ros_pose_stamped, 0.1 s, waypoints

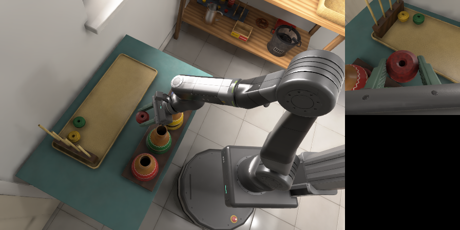R 546 -189 197, 75 13 -64, 18 -98 0, 50. Base. Camera 524 130 991, -11 -39 -91, -99 -1 13
pose: {position: {x: 0.5460, y: -0.1890, z: 0.1970}, orientation: {x: -0.903, y: -0.081, z: -0.421, w: 0.036}}
gripper: {position: 0.0502}
base: {forward: 0.0000, left: 0.0000, turn_left: 0.000}

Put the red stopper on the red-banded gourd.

pose: {position: {x: 0.5353, y: -0.1095, z: 0.2099}, orientation: {x: -0.899, y: -0.102, z: -0.422, w: 0.049}}
gripper: {position: 0.0404}
base: {forward: 0.0001, left: 0.0000, turn_left: -0.001}
